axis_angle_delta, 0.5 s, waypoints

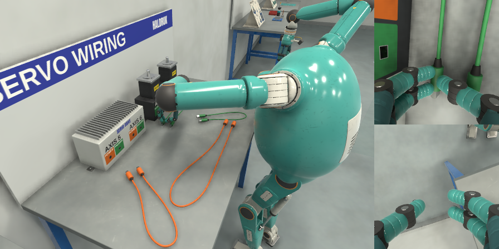R 266 -467 196, 1 1 -100, 0 100 1, 27, tips 0 -22 145, 12 21 147, -12 21 147. L 518 261 23, 37 15 -92, -84 -38 -40, 2, tips 0 9 142, 12 -10 145, -12 -10 145. Base. Camera -251 947 699, 55 -61 -57, -74 -67 0

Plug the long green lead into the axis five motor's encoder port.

right position: 0.0 0.0 0.0; gripper: 2.6; thumb: 0.0 0.0 0.0; index: 0.0 0.0 0.0; middle: 0.0 0.0 0.0
left position: -3.7 -1.1 -0.3; rotation: -0.29 0.44 0.85 17.7; gripper: 1.0; thumb: 0.0 0.6 0.3; index: 0.0 -0.4 0.2; middle: 0.0 -0.3 0.2
base: 0.0 0.0 0.0
